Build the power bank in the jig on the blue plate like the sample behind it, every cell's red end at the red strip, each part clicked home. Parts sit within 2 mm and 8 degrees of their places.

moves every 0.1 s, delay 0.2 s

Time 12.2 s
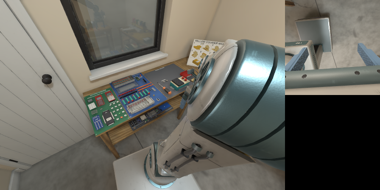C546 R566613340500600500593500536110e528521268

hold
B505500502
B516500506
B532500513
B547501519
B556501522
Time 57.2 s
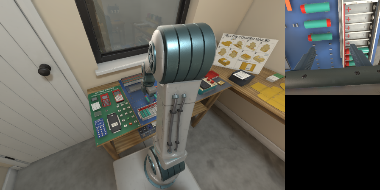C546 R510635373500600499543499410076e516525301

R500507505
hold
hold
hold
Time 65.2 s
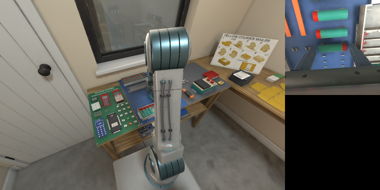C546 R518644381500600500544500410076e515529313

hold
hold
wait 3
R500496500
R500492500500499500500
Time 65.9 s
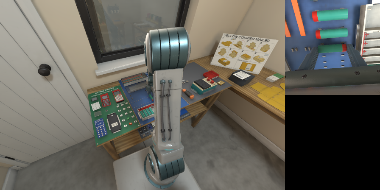C546 R518644381500600500544500410064e515529313

R500488499500494500500
R501486497500487500500
R501485494500474500500
R501485490500463500500
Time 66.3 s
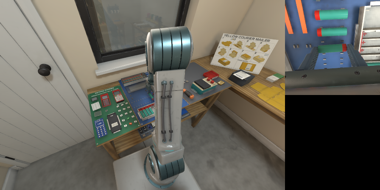C546 R518640380500600500552500415064e516528310

R501487486500454500500
R501489483500450500500
R501492481500447500500
R501493480499447500500
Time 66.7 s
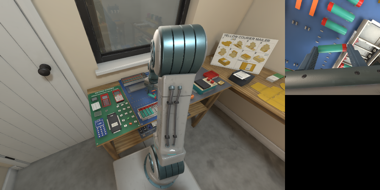C546 R518634375500600501592500460064e519525302

R502496479499447500500
R501497479500447500500
R501499479500447500500
R501500479500447499500
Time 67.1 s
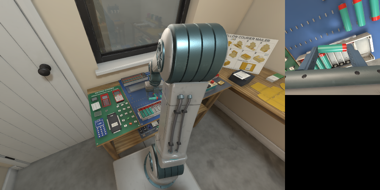C546 R519632367500600500594500535064e521523294

R501502481500446500500
R501503482500446500500
R501504485499447500500
R501505487500448500500
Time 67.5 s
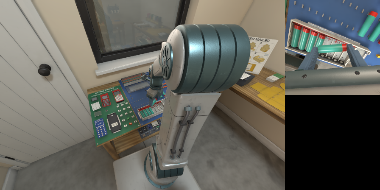C546 R519633358500600501543499590064e522521287

R501506490500451500500
R501506493500456500500
R500505498500467500500
R500504500500479500500
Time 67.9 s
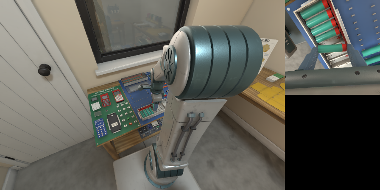C546 R520635354500600500475500597064e523521285

R500502500500490500500
hold
hold
R500504500500499500500
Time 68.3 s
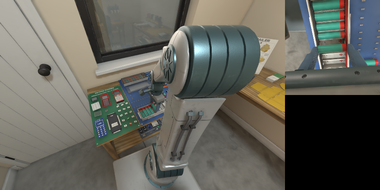C546 R520636354500600500457500590064e523521286

R499508499
R499509500
R500508500
R500506500
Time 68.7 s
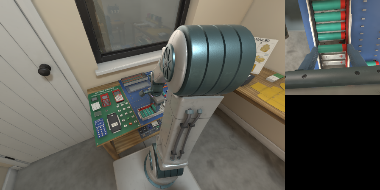C546 R519639354500600500456500590064e522522287

R500504500500500500510
R500502500500500500507
hold
hold
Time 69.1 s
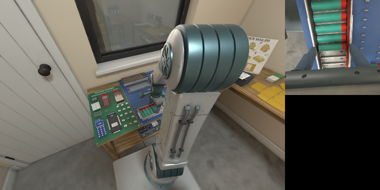C546 R519641354500600500456500590071e522522289

R500500500500500500473
hold
hold
hold
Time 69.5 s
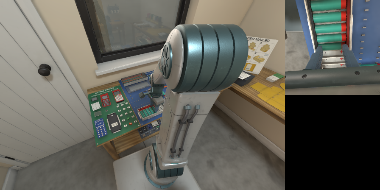C546 R519641354500600500456500590044e522522289

hold
R500501500
R500503500500501499500
R501506500
R500507500
R500506500
R500507500
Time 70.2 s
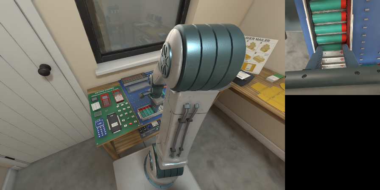C546 R519642354501600500457500590044e522522291

hold
hold
R500503500
R500499500
R500493500
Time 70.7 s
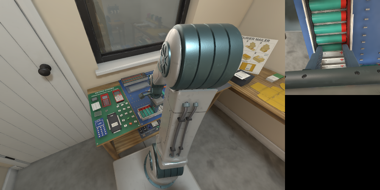C546 R519642354501600500457500590044e522522291

R501486502
R504480517
R507479534500500500532
R509485547
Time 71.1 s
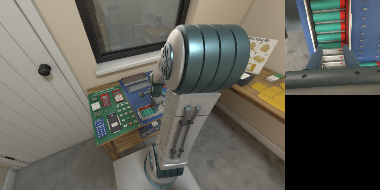C546 R520637357501600501456500590044e522522289

R510494550
R510502549
R509506544
R507509530
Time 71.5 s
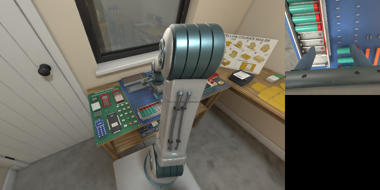C546 R524634376500600500456500590076e522525303

R503510516
R501507505
hold
hold
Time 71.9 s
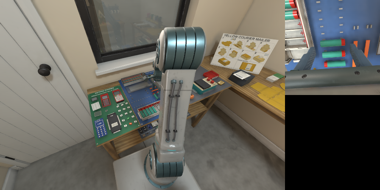C546 R526637385500600500456500590076e522528312

hold
R499506500
R499512500
R499514500
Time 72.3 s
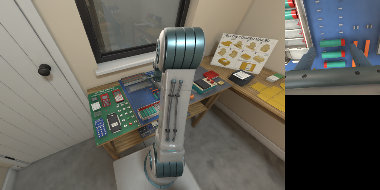C546 R526638385501600500457500590076e522528313

R500512500
R500508500
R500506500
hold
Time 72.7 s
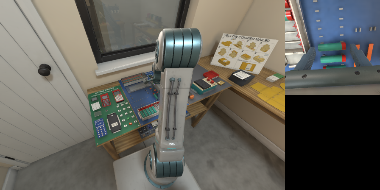C546 R526643385501600500456500590076e522530315

hold
hold
R500500500500500500477
hold
hold
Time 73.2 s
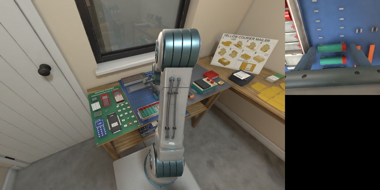C546 R526644385501600500456500590076e522530316

hold
R500498500
R500494500
R500487497
R500480493
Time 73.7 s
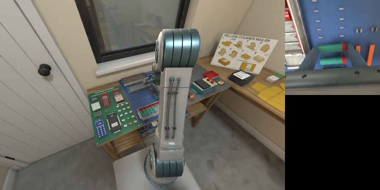C546 R526644385501600500456500590064e522529315

R499477484
R499478472
R499484462
R499491458
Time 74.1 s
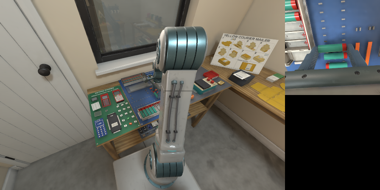C546 R525636380500600501457500590064e522526305

R498498458
R498504460
R498508469
R499510483
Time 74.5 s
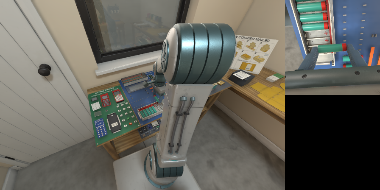C546 R525633363501600501456500590064e523522290

R500509493
hold
hold
hold
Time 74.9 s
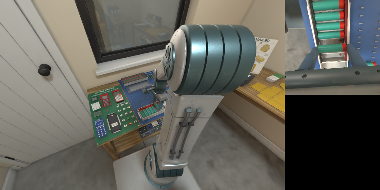C546 R524636356501600500456500590064e523522288

R500504500
R500508500
R500509501
R500508501
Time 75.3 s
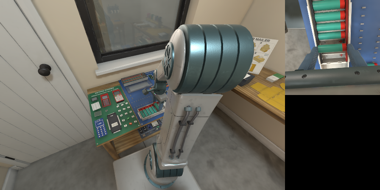C546 R524638356501600500456500590064e523522289

R500506500
R500504500500500500510
R500502500500500500507
hold
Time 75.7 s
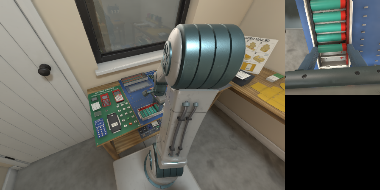C546 R524641356501600500456500590069e523522291

hold
R500500500500500500473
hold
hold
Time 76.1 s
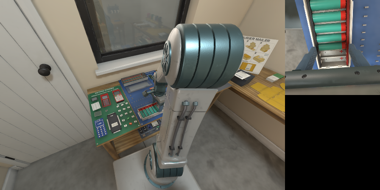C546 R524641356501600500456500590044e523522291

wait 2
R500501500
R500503500
R500506500
R500507500
R500507500
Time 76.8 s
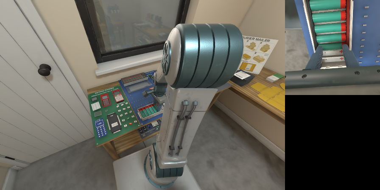C546 R524642356501600500456500590044e523522292

R500507500
hold
hold
R500499500
R501490501
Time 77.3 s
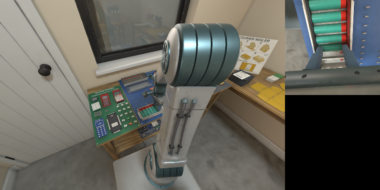C546 R524642357501600500456500590044e523522293

R502482508
R505479517500500501532
R508483530
R511488539
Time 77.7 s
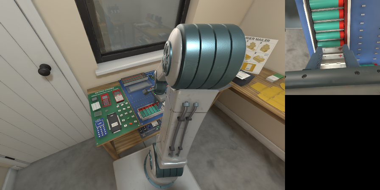C546 R525637360500600500456500590058e523522291

R513494544
R513499545
R512504542
R511507538
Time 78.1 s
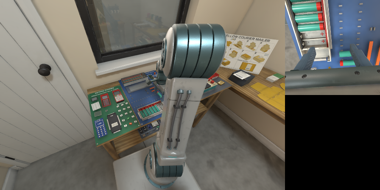C546 R530633377500600500456500590076e524525304

R508509526
R504509513
R501506504
hold
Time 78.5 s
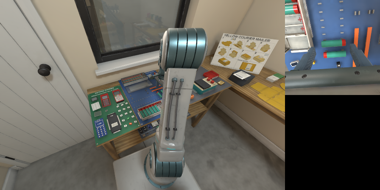C546 R534637388500600500457500590076e524529315

hold
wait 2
R500506500
R499512500e496503506
R499515500
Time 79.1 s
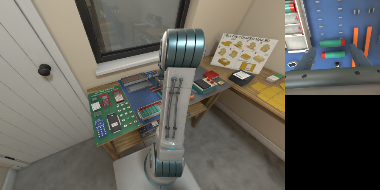C546 R534638388500600500456500590076e525530316

R499512500
R501509499
R500506500
hold
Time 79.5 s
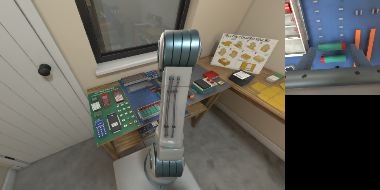C546 R533643388500600500456500590076e524531319

hold
R501500500500500500477
hold
R500500500
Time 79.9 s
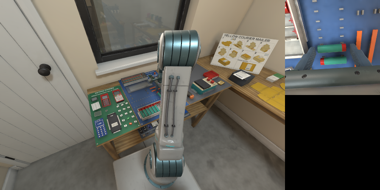C546 R533644388500600500456500590076e524531319

hold
R500499500
R500496500
R500491499
R499483495
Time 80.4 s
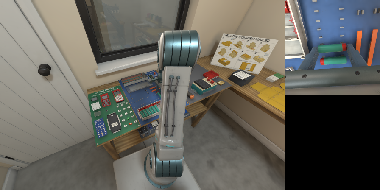C546 R534644388500600500456500590064e524531319

R498477488
R497477476
R496481465
R494488458
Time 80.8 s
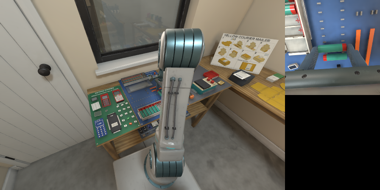C546 R533637385500600500457500590064e524527310

R494494456
R494502457
R495507462
R496510474
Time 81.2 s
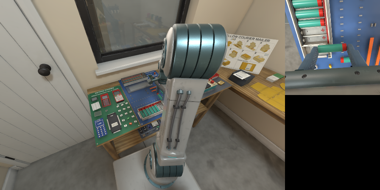C546 R531632368500600501456499590064e524523294

R498509488
R500506496
hold
hold
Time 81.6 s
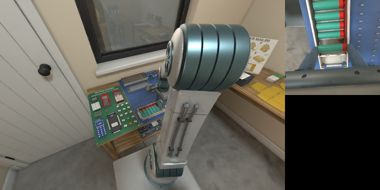C546 R529636359500600500456500590064e524522290

hold
R500504500
R500508500
R500509500
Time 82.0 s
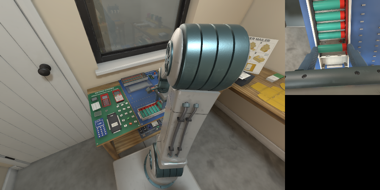C546 R529637359500600500456500590064e524522291

R500508501
R500506500
R500504500500500500510
R500502500500500500507
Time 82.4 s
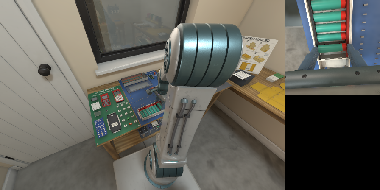C546 R529640359500600500456500590065e524522293

hold
hold
R500499500500500500473
hold
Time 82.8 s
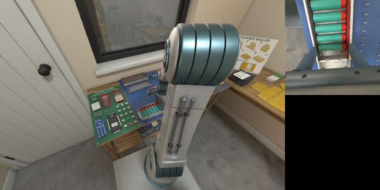C546 R529641359500600500456500590071e523523294

hold
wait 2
R500502500
R500504500
R500506500
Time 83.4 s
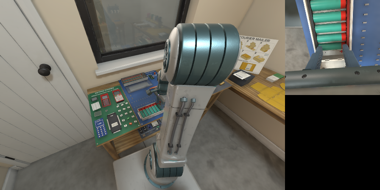C546 R529641359500600500456500590044e523523294

R500507500
R500506500
R500507500
hold
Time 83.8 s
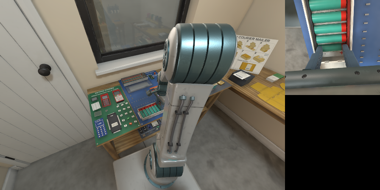C546 R529642359500600500456500590044e524523295

R500507500500500500500
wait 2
R501499499
R501490501
R503482508
R506479518500500500532
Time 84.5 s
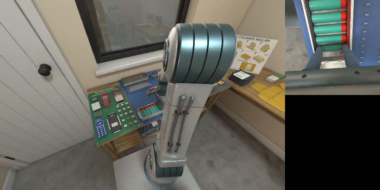C546 R529642359500600500456500590044e523523294

R512483531
R515489541
R516495546
R516499547
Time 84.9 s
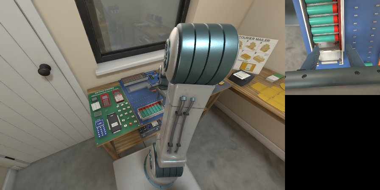C546 R533634368500600500456500590076e524524299

R516503544
R514507539
R509509526
R505509514
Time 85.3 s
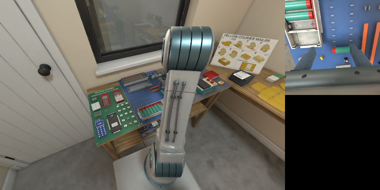C546 R539634387500600499456500590076e526529315

R502506505
hold
hold
hold
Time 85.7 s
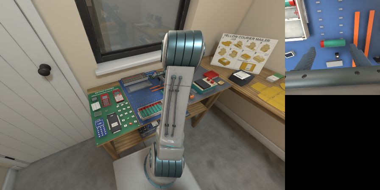C546 R542638392500600500456500590076e526531319

R499506500
R499512500
R500515500
R500512500
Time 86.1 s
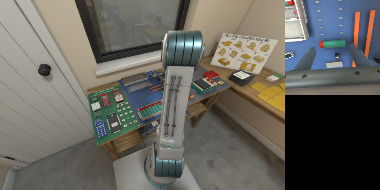C546 R541640392500600500456500590076e526532320

R500509500
R500506500
hold
R500501500500500500477
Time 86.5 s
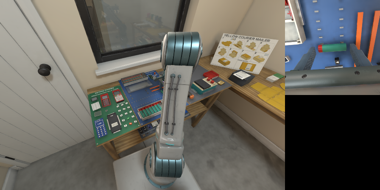C546 R541644392500600500456500590076e527533322

R500500500
hold
hold
hold
